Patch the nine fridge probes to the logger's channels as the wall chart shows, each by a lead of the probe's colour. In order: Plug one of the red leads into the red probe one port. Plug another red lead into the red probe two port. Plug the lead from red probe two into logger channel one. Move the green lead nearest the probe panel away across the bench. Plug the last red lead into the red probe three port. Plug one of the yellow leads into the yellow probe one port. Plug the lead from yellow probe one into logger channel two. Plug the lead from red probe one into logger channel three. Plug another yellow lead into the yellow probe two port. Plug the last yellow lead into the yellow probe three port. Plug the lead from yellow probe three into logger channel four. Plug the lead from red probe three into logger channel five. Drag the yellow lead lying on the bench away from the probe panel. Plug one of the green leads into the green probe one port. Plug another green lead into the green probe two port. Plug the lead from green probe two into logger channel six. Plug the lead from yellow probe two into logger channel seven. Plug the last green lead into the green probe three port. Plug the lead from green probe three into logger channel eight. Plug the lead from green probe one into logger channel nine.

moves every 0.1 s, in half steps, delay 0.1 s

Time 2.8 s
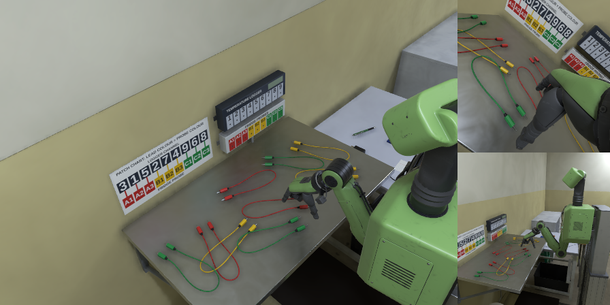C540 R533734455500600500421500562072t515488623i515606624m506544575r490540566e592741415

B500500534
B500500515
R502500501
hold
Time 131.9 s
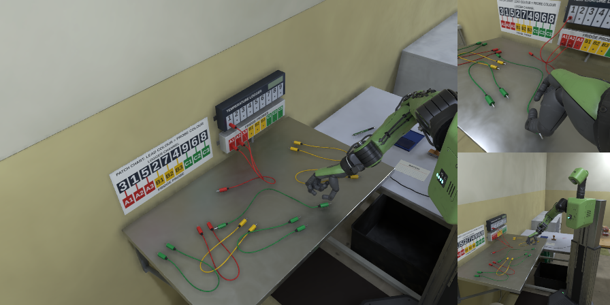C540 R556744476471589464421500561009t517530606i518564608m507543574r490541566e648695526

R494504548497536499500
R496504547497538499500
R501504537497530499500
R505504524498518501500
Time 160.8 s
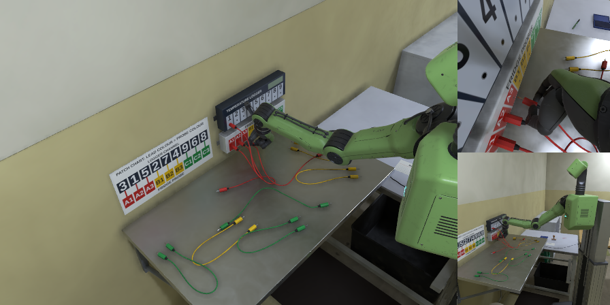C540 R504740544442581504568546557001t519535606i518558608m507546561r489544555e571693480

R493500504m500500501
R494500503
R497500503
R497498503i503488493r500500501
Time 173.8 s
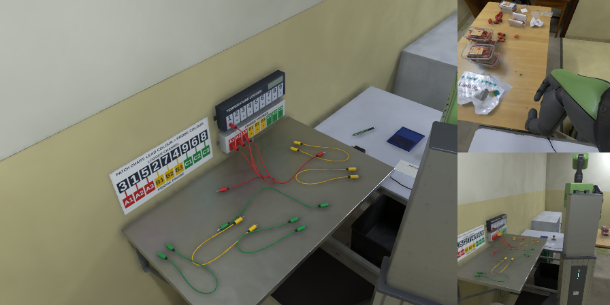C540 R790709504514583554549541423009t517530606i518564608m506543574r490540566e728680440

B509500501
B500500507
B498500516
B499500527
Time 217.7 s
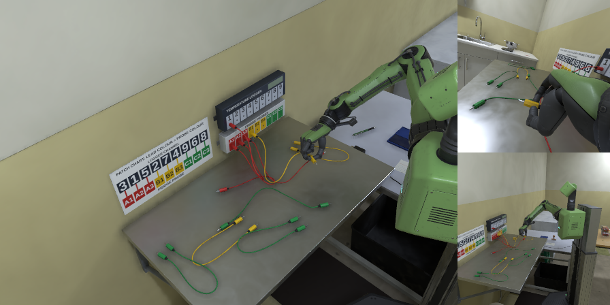C540 R552733512474585454411460477001t518535606i519557608m506545563r490544556e647666545

R450460523478550521500
R453460523477546522500
R461464517478538518500
R471472513483528514500
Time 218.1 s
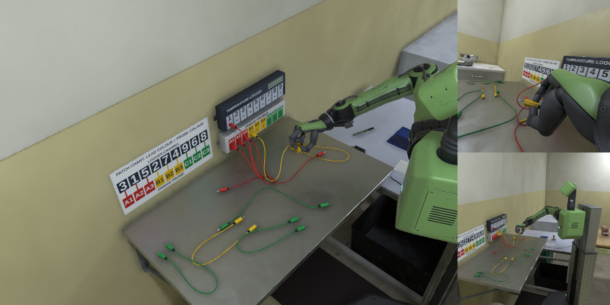C540 R541724517448572454416447513001t518535606i518557608m506545563r490544556e655682543

R483482508488518508500t503522486i504480486
R493492504494508506500t503518489i504484489m500500499r500500499
Rt502513492i502488492m500501498
Rt502511494i502490494m500500499
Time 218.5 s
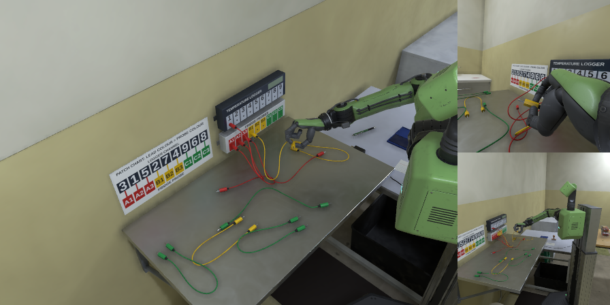C540 R539721518441567455420445523001t518535606i520557608m506546562r490544555e657687542

hold
Rm500499501
hold
hold
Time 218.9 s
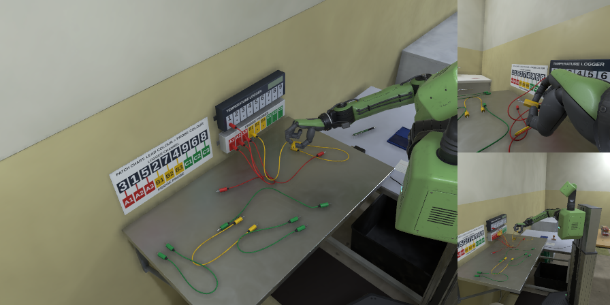C540 R539721518441567455420445523001t518535606i519557608m507545562r490544555e657687542

hold
R500498500
R500490500e500490500
R500478500e500476500
R501466499e500464500
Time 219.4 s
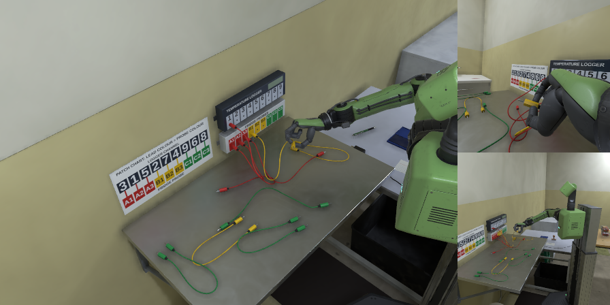C540 R539720519441567455420445523001t518535606i519557608m507545562r490544555e657685542

R500454497e500454500
R500444497e497446503
R500444500e497444503
R501446501e497446503
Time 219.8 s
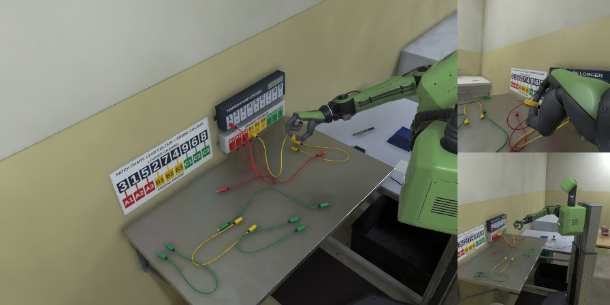C540 R538710518441567455420445522001t518535606i519557608m507545562r490544555e656674542

R503448500e499450501
R503452500e500452500
R504452499e500454500
R503454500e500454500
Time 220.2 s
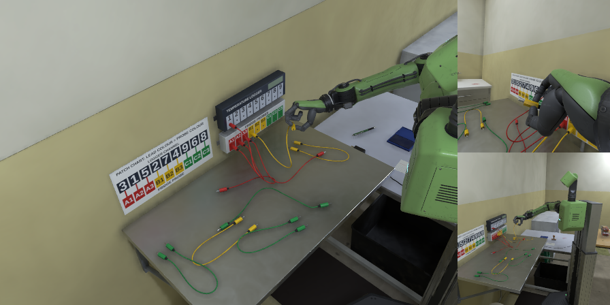C540 R538699518441567454420445522001t518535606i519557608m507545562r490544555e656664542

R503454500e500454500
R503454500e500454500
R503450500e499452501
R501452499e499452501
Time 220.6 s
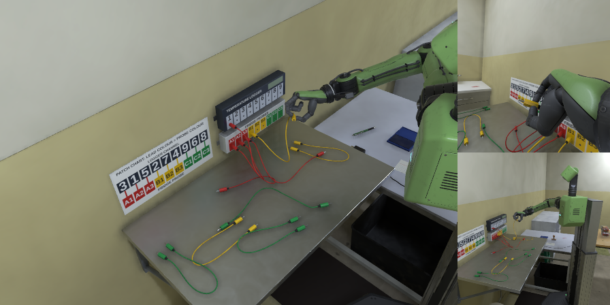C540 R538689518441567454420445522001t518535606i519557608m507545562r490544555e656654542

R501458499e501458499
R503470500e503468497
R503484500e501482499
hold
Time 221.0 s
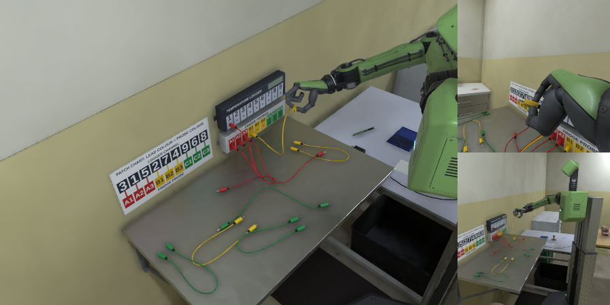C540 R539682518441567455420445522001t518535606i519557608m507545562r490544555e657647542

hold
hold
hold
hold
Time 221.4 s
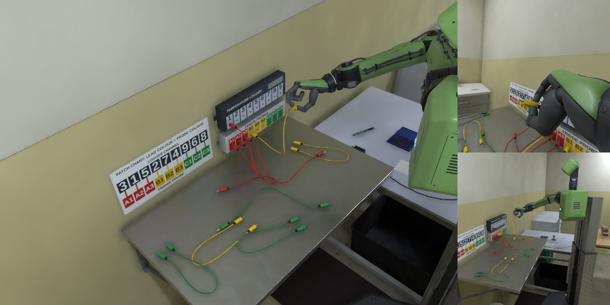C540 R539682518441567455420445523001t518535606i519557608m507545562r490544555e657648542

R494498503496510504500
R487498507488520508500
R483498511480532511500
R480500514476540512500
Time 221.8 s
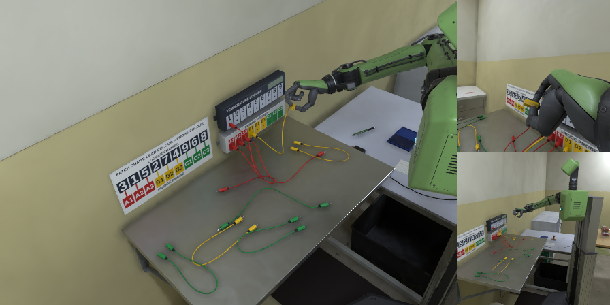C540 R537681520435562457425443533001t518535606i519557608m507545562r490544555e659657539

R480500511470544512500
R480502508466546511500
R483504505462544509500e480626430
R484508501460542508500t501513493i502489494r500500501
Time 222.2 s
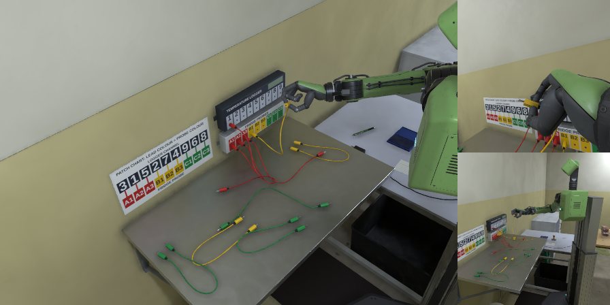C540 R532681522418548468445450567001t518535606i519557608m507545562r490544555e657683528

R485510495457540505500t501512493
R486516491455538502500t501512494i501490495
R483516488452534499500t501513493i500488494
R480522488452532496500t501512494i500490495
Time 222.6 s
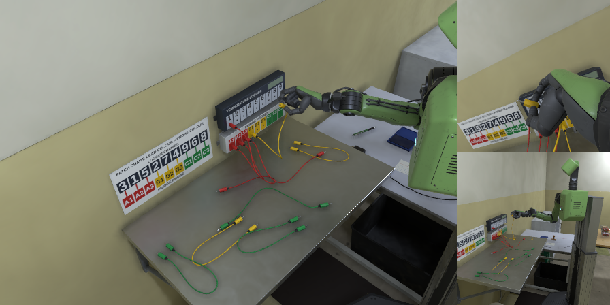C540 R529683522409537480469474592001t518535606i519557608m507545562r490544556e646704509

R478526488451528492500t502513493i503488493
R476530487449526490500
R473534489449524487500
R469538494449524485500
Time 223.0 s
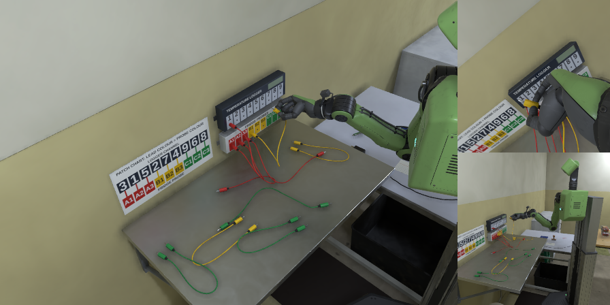C540 R524689520408535485489511599001t518535606i519557608m507545562r490544556e629714493

R465542498450524482500
R463544502451524478500t502515491i502486491
R464542512454526475500t502517490i502484490
R467540520457530472500t502520488i503482488
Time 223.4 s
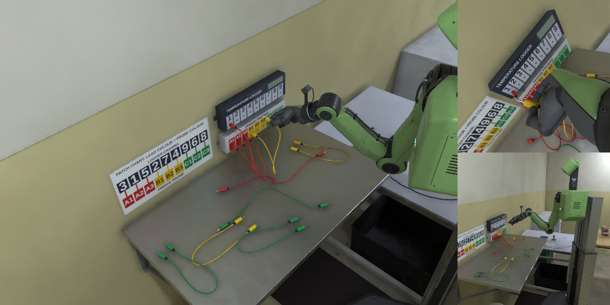C540 R517698520411543487510546588001t518535606i519557608m507545562r490544556e610714488

R470536523458530471500t503522486i504480486
R471530522460530469500t503523484i504479484
R473522521463530467500
R473518521468528467500
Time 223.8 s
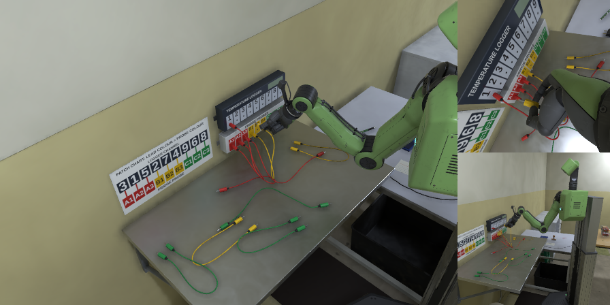C540 R511706524419558491539564566001t518535606i519557608m507545562r490544556e592706491

R468516528479518473500
R467516535489508480500t503521486i504480486
R469512537t503522485i504479485
R474508533502500496500t503523484
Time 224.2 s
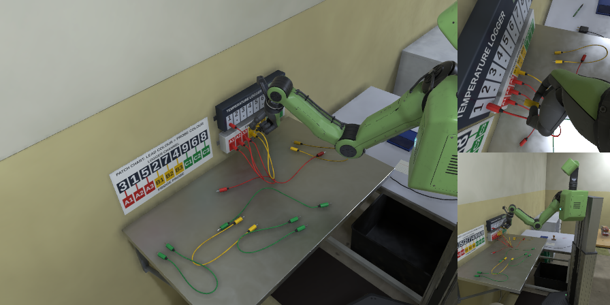C540 R504710530430570490557564551001t518536606i519557608m507545562r490544556e581697495

R485502519
R496500507t503521486i504480486
R501500501500500500500t502517489i503483489r500500499
Rt501513492i502487492m500501499
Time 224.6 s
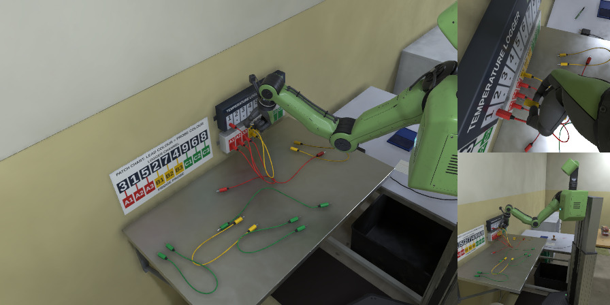C540 R501711533430571491557563552001t518536606i519557608m507545562r490544556e579695496

R500500500t501511494i502489494
R493500507
R487500512m500500501
R484502515500502500500
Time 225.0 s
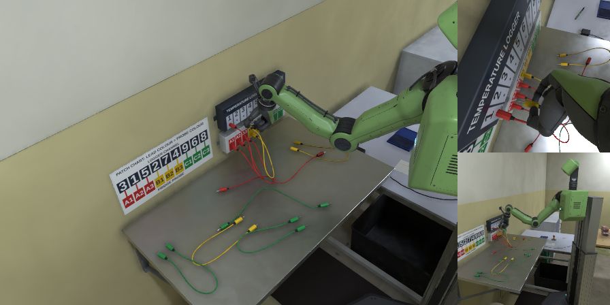C540 R501711534430571491557563552002t517535606i519557608m506546561r490544555e578694497

R484502515
R485502517
R487502515
R491500511
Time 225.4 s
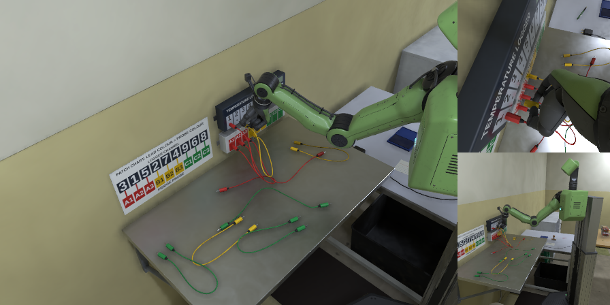C540 R497712538430571491558563551002t517535606i519557608m506546562r490544555e576691498

R494498508
R496500507
R496500504
R496500504
